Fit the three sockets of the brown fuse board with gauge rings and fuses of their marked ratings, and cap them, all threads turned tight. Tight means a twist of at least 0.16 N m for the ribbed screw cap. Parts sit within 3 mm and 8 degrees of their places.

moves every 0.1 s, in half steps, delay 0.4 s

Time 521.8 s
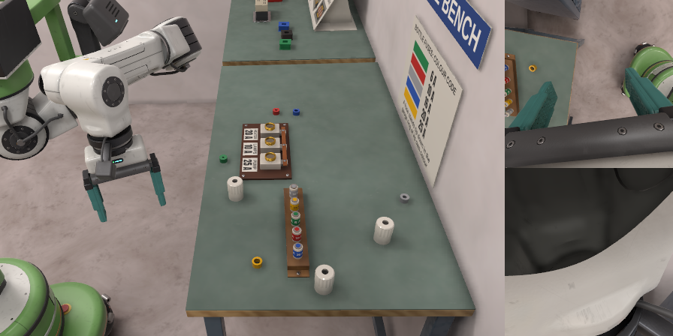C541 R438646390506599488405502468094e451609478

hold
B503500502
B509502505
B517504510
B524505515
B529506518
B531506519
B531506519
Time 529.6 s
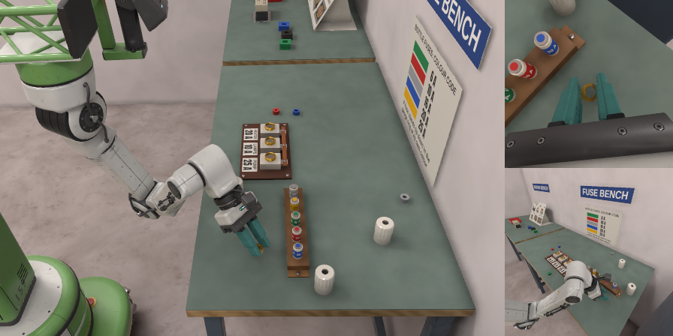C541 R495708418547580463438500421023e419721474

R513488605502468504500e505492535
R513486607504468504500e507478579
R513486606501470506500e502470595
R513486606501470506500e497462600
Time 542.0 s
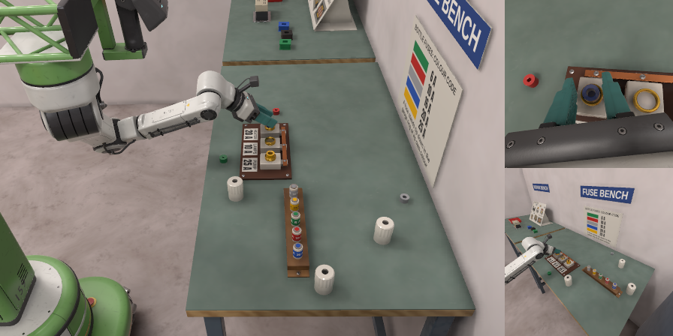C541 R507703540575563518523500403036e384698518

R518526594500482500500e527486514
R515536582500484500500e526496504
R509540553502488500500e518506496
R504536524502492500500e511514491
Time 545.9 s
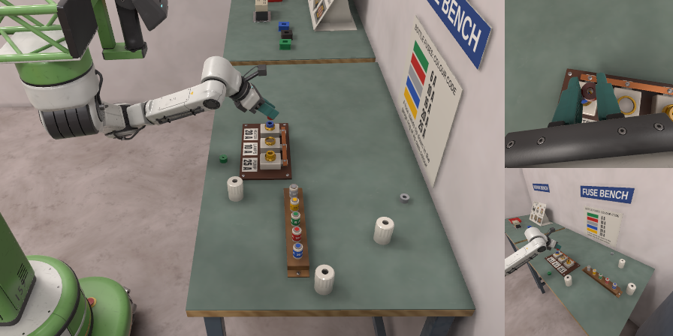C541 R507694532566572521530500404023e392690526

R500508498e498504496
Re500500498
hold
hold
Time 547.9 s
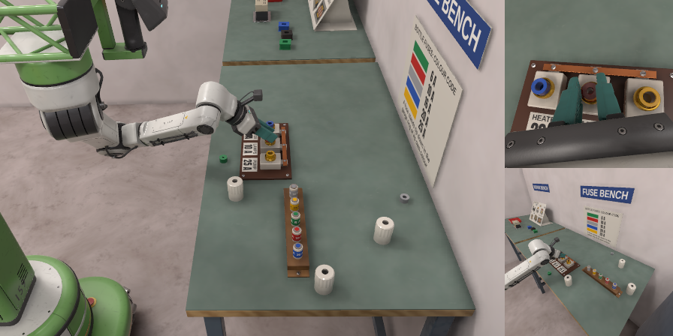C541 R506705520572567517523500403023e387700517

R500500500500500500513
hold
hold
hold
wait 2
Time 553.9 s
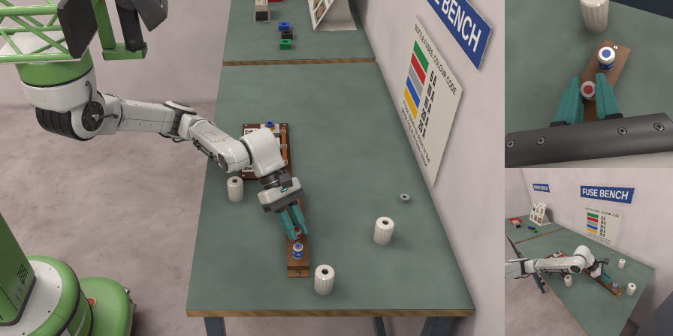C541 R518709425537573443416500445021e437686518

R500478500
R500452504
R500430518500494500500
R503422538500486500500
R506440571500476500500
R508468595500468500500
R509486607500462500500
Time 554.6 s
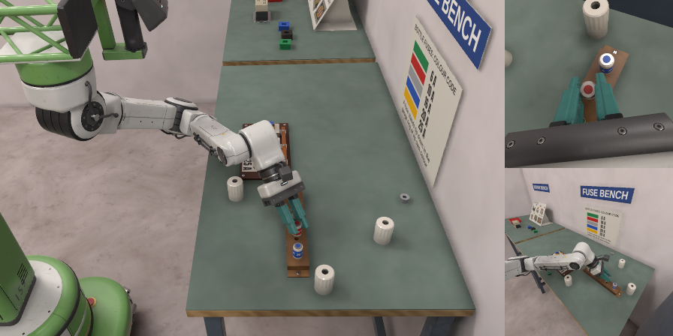C541 R518702426537573443417500445021e439683519

R505492607500462500500
R501494606500462500500
R499496606500462500500
R495496606500462500500
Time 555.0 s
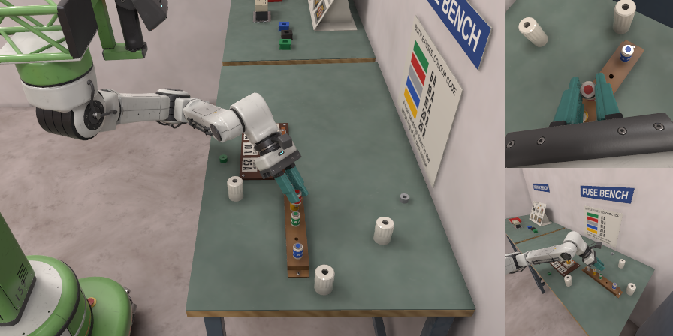C541 R519692442548573451429500430021e434678525

R491494606500462500500
R485494605502462500500e447502511
R483496605502462500500
R479496605500462500500
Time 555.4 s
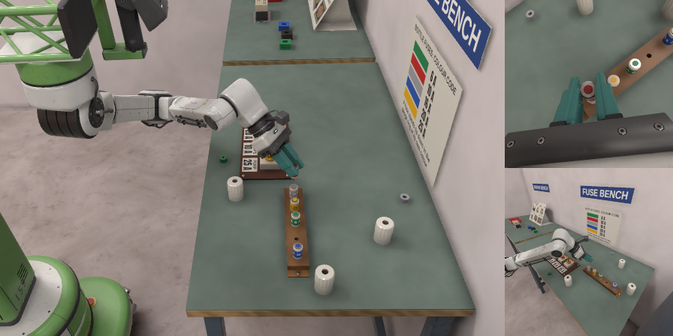C541 R519691465560573467452500412021e420681529

R477494604500462500500
R473494604500462502500
R469496602500462500500
R468508594502464500500
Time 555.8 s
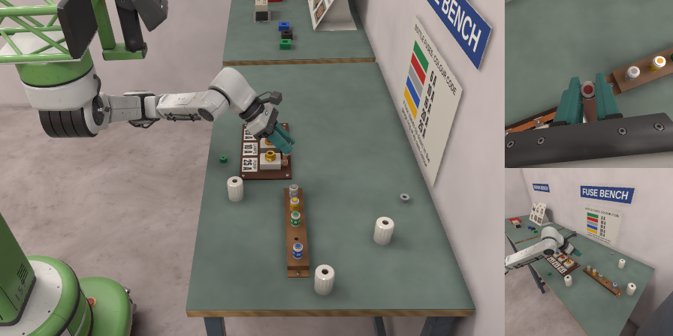C541 R516690488567573485478500402021e408683531

R473520580502468500500
R484530551500476500500
R492534525500484500500
R497524508500492500500
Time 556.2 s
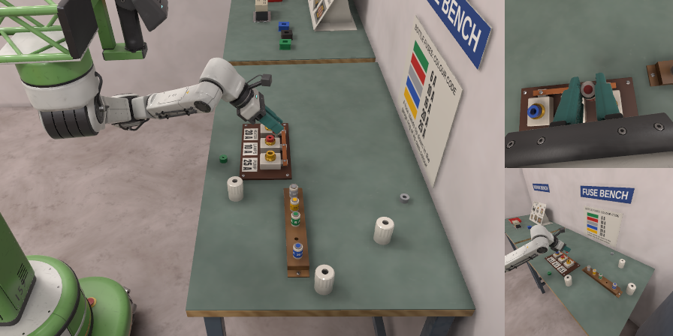C541 R510689511568573504507499400021e398685530

hold
hold
hold
hold
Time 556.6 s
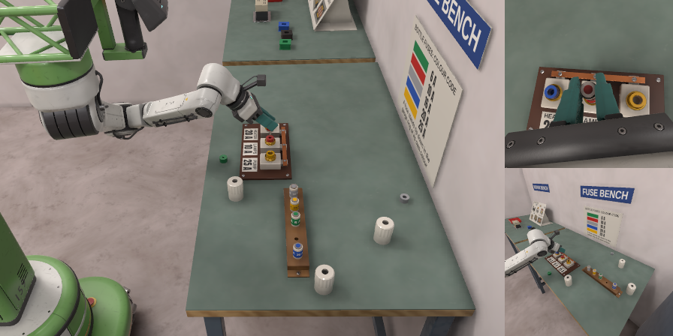C541 R506695520567573515522500403021e392690527

hold
R500504500e498494504
R500508502e496498500
R500510502
R500510500
R498510500
R498510502
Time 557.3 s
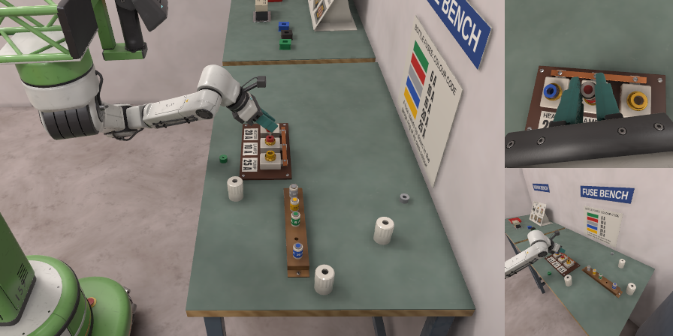C541 R506696520567573515523500403021e392690526

R500510502
R500510500
R500510498
R500508500
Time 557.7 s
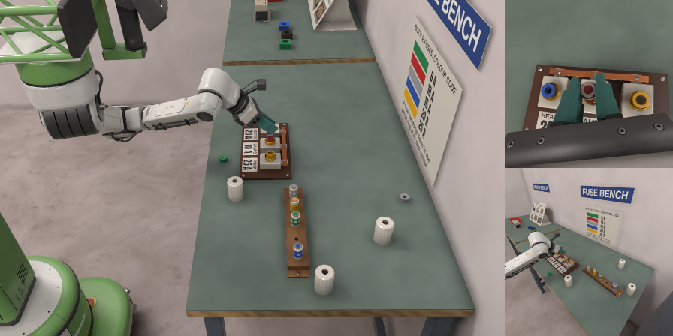C541 R506698520567573515523499403021e391692525

R500504500
hold
hold
R500500500500500500513
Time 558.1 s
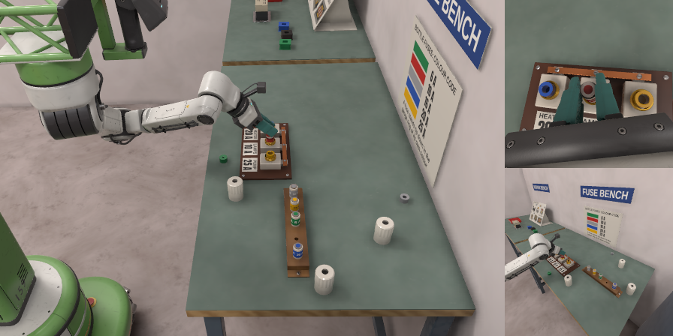C541 R506701521567573515523500403021e390693524

hold
hold
hold
hold
hold
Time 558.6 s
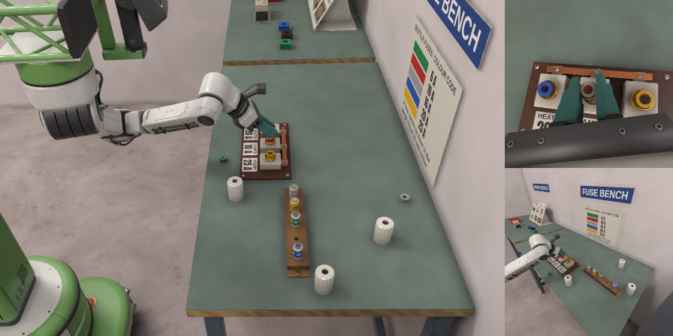C541 R506701521567573515523500403021e390693524

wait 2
R500476498
R501452494
R505442468500502502500
R511444441500506504503
R518464413500508504500
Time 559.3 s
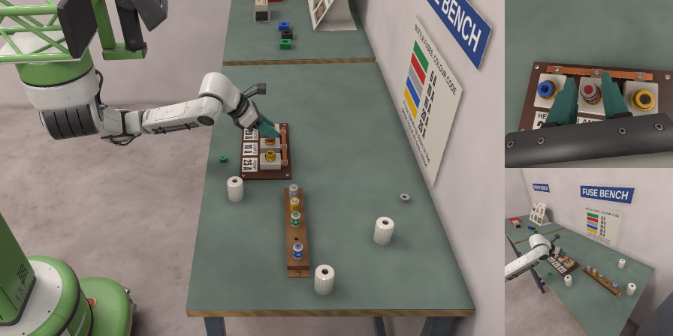C541 R506701521567573515523500403034e390693524

R521486395500510504500
R522500387500510504500e573494494
R522504389500510504500
R522506389500512504500
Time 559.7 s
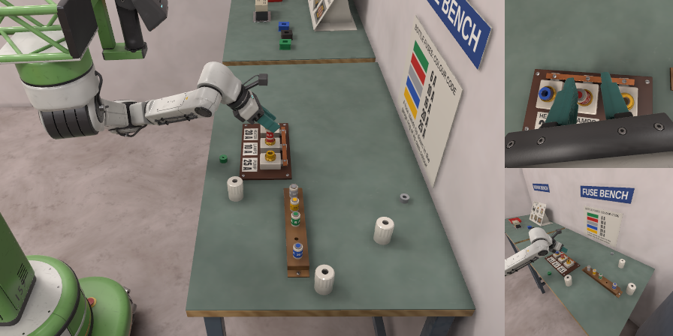C541 R508690514566574514521500402034e397687528

R522508387500512504500
R520510387500510504500
R520512389500510504500
R521520397500510504500
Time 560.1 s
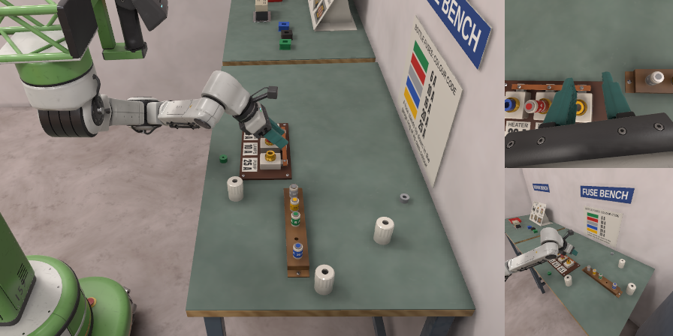C541 R512689491564576509514500401037e413686527

R518528407500510504500
R511534437500508502500
R505534466498506500500
R501522486
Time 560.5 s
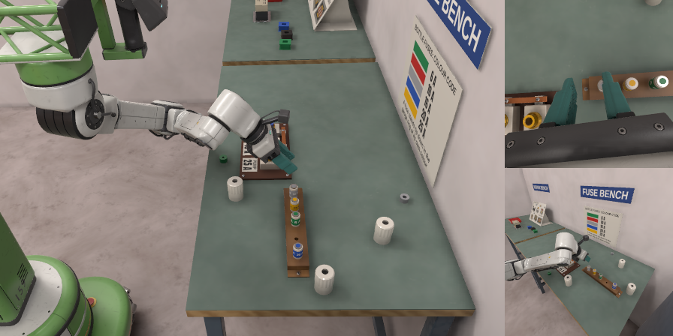C541 R517691467562578504506500400037e431686521

R500508496
hold
hold
hold
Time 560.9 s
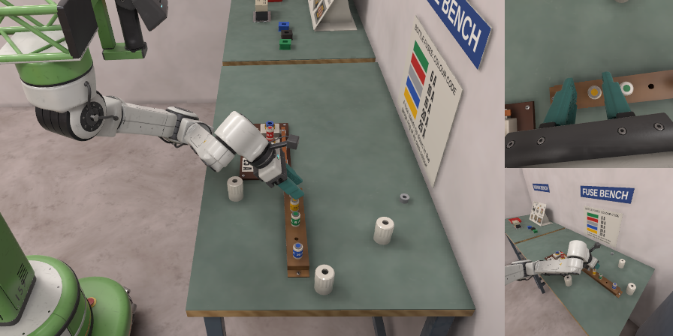C541 R520698452561579500500500400037e438689514

hold
R500498500
hold
R500498500
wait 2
R500510500
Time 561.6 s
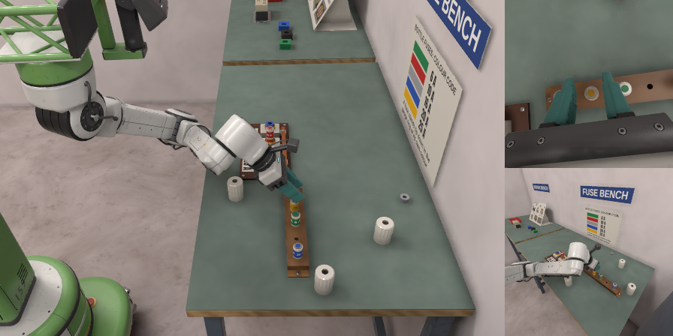C541 R520699452561579499499500400037e438690514

R500524500
R500534500
R498538502
R498534500
R500524500
R500512500
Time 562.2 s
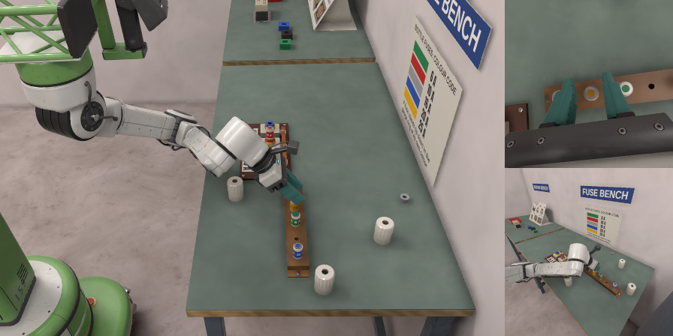C541 R520702452561579499499500400037e437691513

hold
R500500500
R500500500502500500476
hold
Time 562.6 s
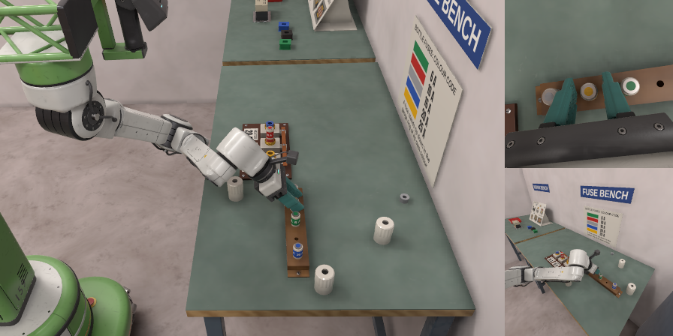C541 R520709452561579499499500400037e433694512

hold
hold
hold
hold
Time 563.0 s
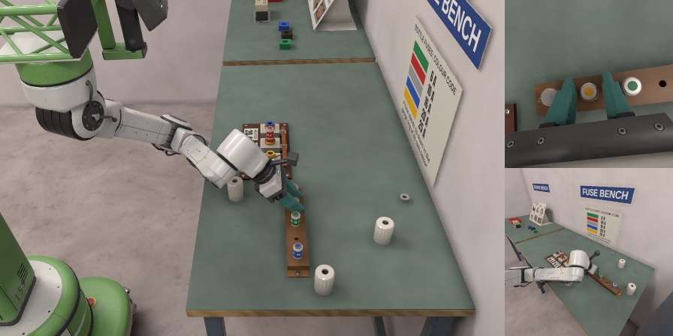C541 R520709452561579500499500400037e433694512

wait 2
R500478500e511486507
R498456504e519476512
R494436522498498500500
R488428543500494500500
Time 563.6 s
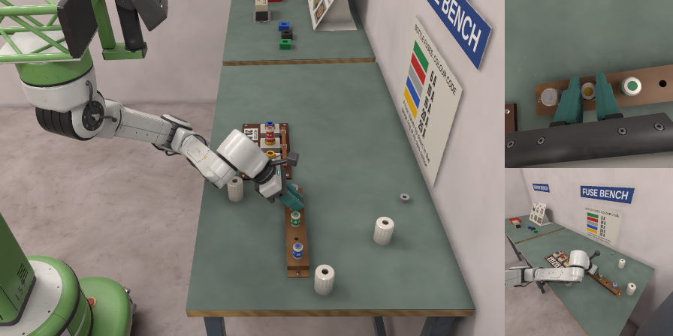C541 R520709452561579500500500400021e433694512

R482438569500490502500
R477456586500488502500
R473474598500488500500
R471484602500488500500
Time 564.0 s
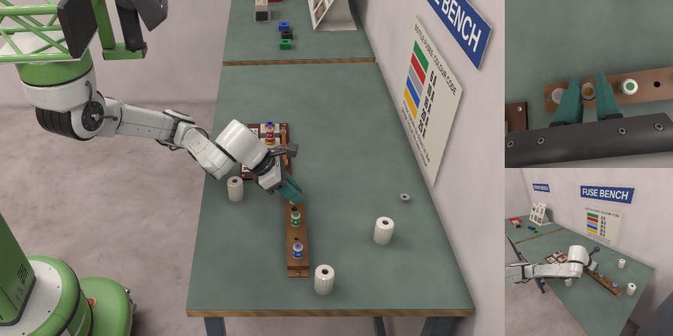C541 R519701454561579500500500400021e435690515

R471492604500486500500
R471496602502486500500
R474506596502486500500
R477516586500486500500
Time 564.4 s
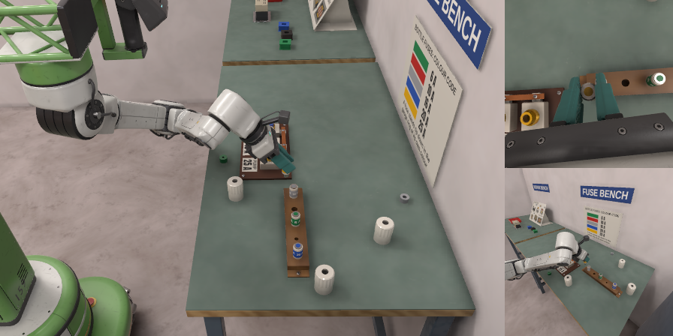C541 R514691471561579505508500400021e427686522

R483526559500490500500
R491528531500494500500
R497518512
hold
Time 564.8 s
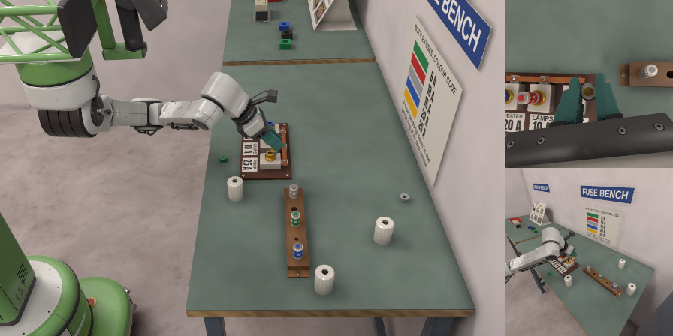C541 R508690493560579511518500402021e411687527

hold
R500500498
hold
hold
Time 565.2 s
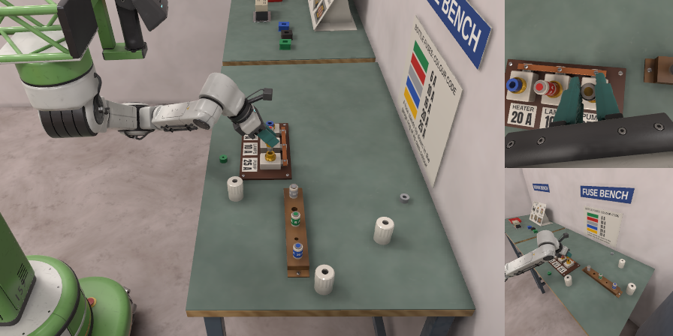C541 R506696502559579514523500403021e404690526

hold
R500500498
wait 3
R500502500
R500506502
R500510502
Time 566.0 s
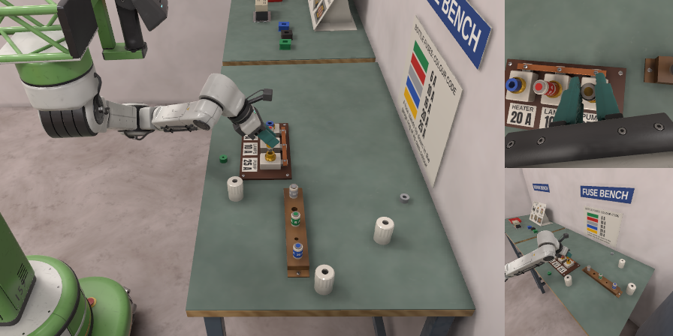C541 R506696502559579514523500403021e404690526

R500512500e492502499
R500510500
R498508502
R498510500
R500510500
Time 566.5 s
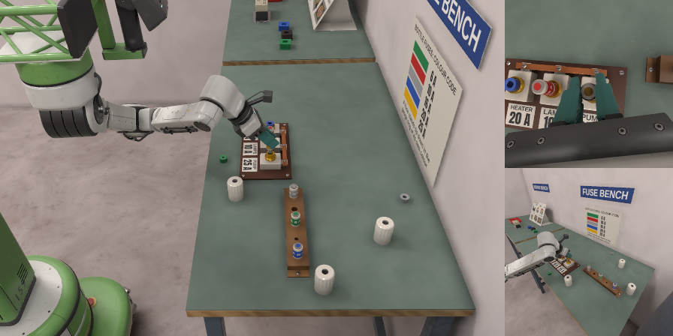C541 R506697502559579514523500403021e403691526

R500510500
R500510500
R500508500
hold
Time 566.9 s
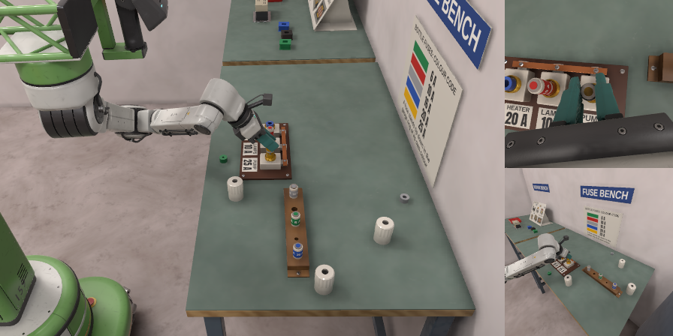C541 R506700502559579514523500403021e402691525

hold
R500500498500500500513
hold
hold
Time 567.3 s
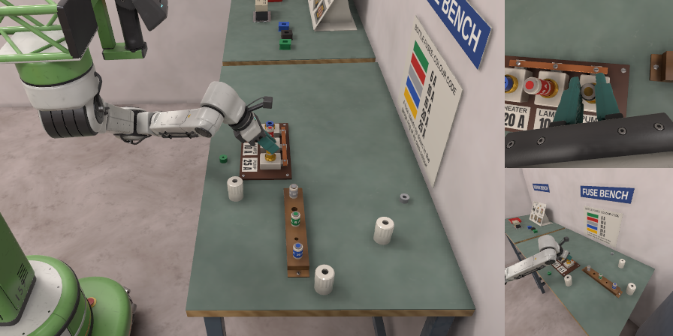C541 R506702502560579514523500403021e401692524

hold
R500500500
hold
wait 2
R500478500
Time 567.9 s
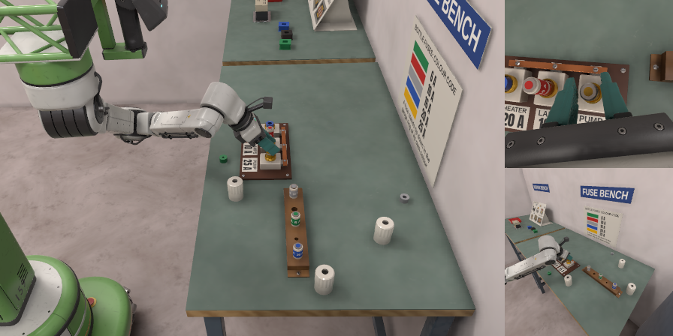C541 R506702502560579514523500403034e401692524

R500454496
R506438478500506498500
R512436455500512498503
R520458425500520496500
R527484402499528494500
R528500390499532494500
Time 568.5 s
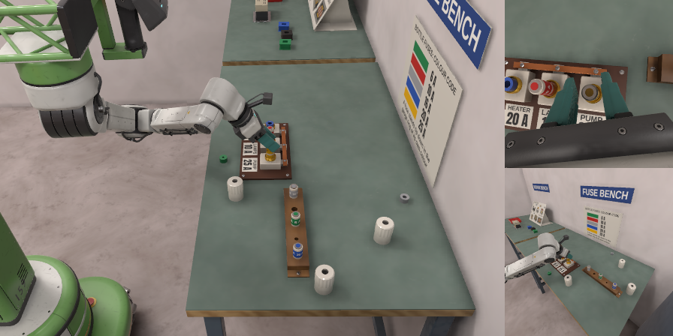C541 R506697502560579514523500403034e403690526

R526504390499532492500
R522506389497530492500e546506480
R520504389497530494500
R516504389499532494500
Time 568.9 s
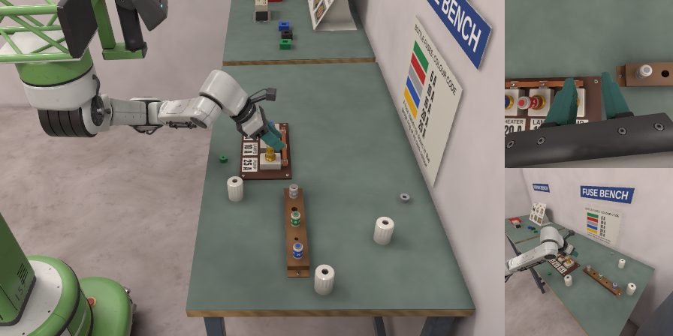C541 R510688487563577505509499400037e414686527

R514504389499532492500
R510504388499530492500
R508504388497530494500
R504504388497530494500
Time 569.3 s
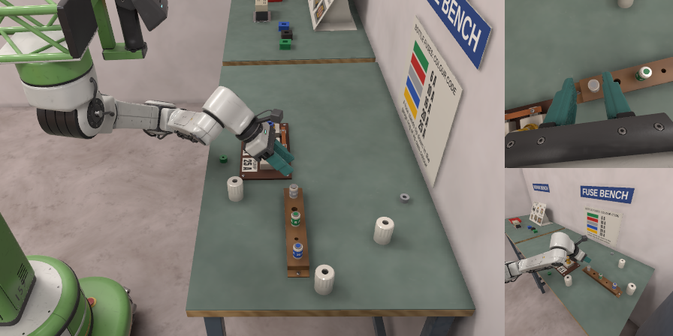C541 R515689463566574489486498401037e425687523

R501506390499530494500
R499516398499530494500e539502469
R498526411499528494500
R499534444499522494500
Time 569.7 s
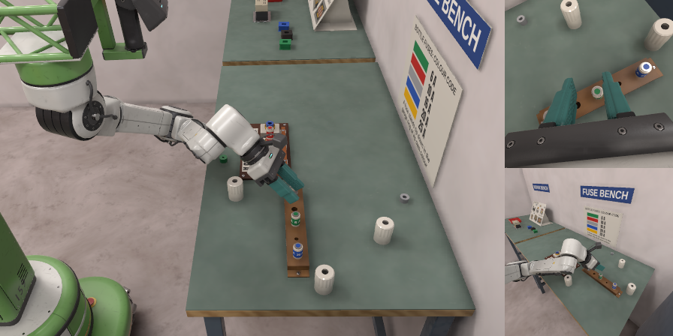C541 R518690438566570473463498407037e436689516

R498536474498512496500
R499522494
R500508500500502500500
R500500500
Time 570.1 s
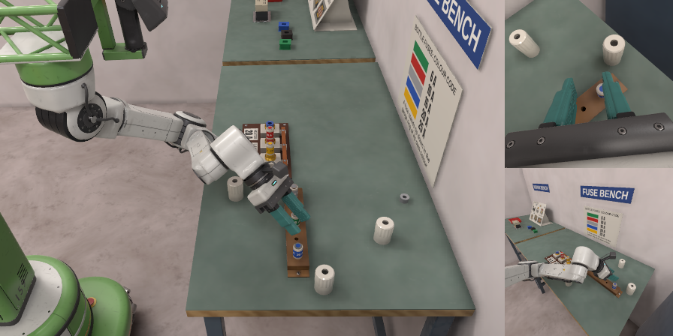C541 R518694416561567458444500417037e444690508

hold
R500500500
R500510502
R500524500
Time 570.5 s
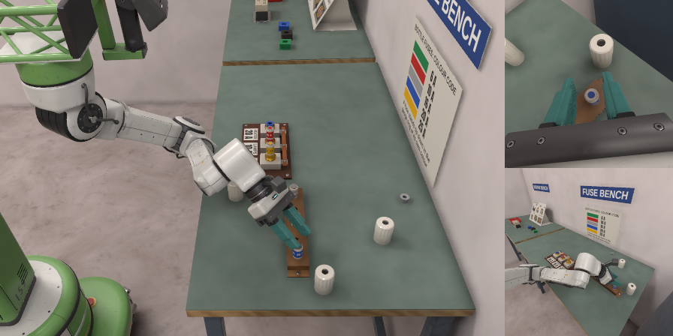C541 R518699413560566454439500421037e442693507

R500534500
R500538500
R500532502
R498524500
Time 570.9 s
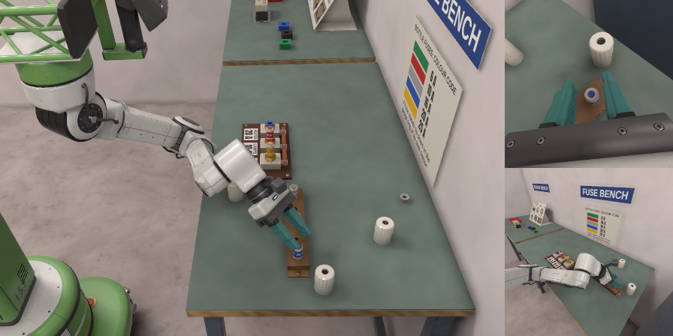C541 R518700413560566454439500421037e442693507

hold
hold
R500500500
R500500500500500500476
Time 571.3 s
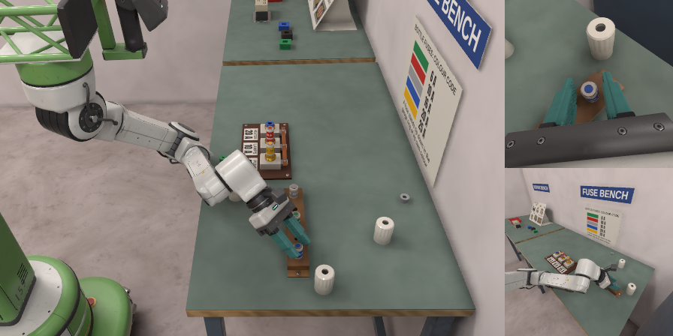C541 R518708413559566454439500421037e438697506

hold
hold
hold
hold
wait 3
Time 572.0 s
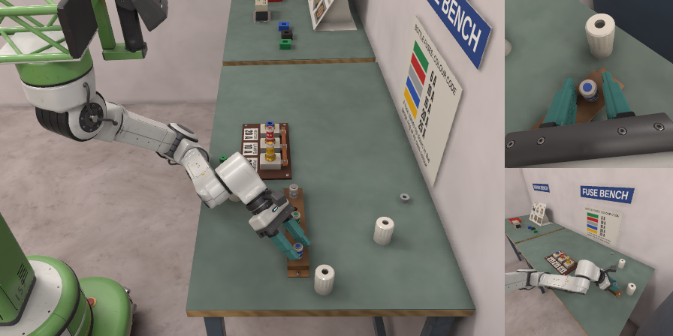C541 R518709413559566454439500421037e437698506

hold
R500500500500500500490
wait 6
R500476500
R501452506500498500500
R503440536500492500500e512466527
R506440569500488500500
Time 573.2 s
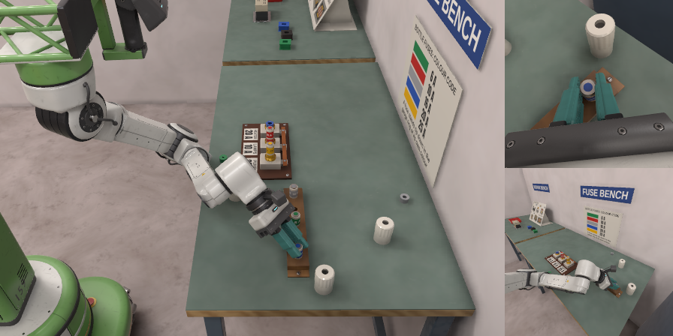C541 R518709413559566454439500421021e437698506

R510454595500484500500
R511472607500480500500
R508480613500478500500
R506482615500478500500
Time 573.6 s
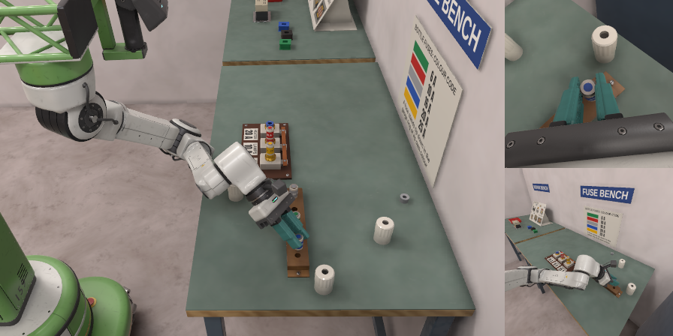C541 R518701416561566456441500419021e439694508

R504482615500478500500e444484539
R502482615500478500500
R498482614500478500500
R496482616500478500500
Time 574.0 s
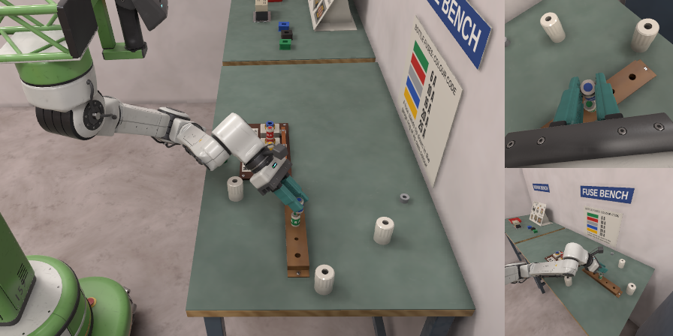C541 R520693438566566465453500412021e430690518

R494482616502478500500
R490482614502478500500e450480524
R486482613500478500500e448478524
R484482613500478500500
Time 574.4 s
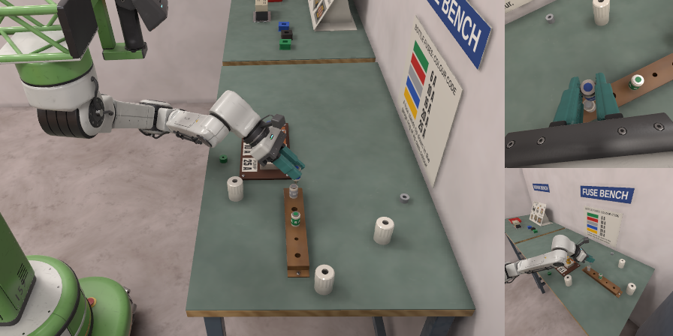C541 R520689463571566476468500405021e418687525

R482482613500478500500
R478482613500478500500
R474480612500478500500
R472482612502478500500
